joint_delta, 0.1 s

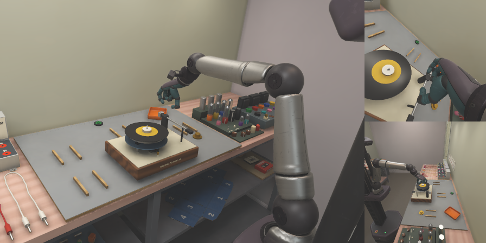R joints 18 27 16 70 0 48 -11, 672 -44 223, 0 0 -100, 100 8 0, 28, tips 16 17 107, 16 77 108, 6 43 74, -10 40 66, -21 39 59. Torso joints 596. Base. Camera -126 645 637, 65 -64 -41, -66 -74 11

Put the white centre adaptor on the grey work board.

R427486501520471491554501t500500500i500500500m500500500r500500500l500500500 B500500500
